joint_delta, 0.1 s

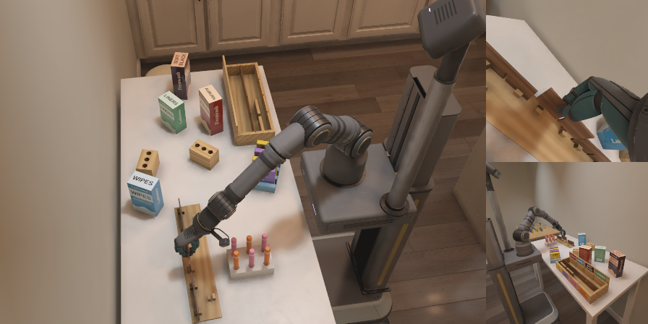R joints -34 42 -10 87 -24 18 44, 582 225 77, 1 0 -100, 100 8 1, 0, tips 14 34 104, 17 44 105, 6 44 105. Torso joints 575. Base. Camera 542 996 1373, -10 -64 -76, -99 15 1

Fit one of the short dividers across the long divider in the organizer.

R503492504500501508495500t504530483i499480489m498488494 B500500500
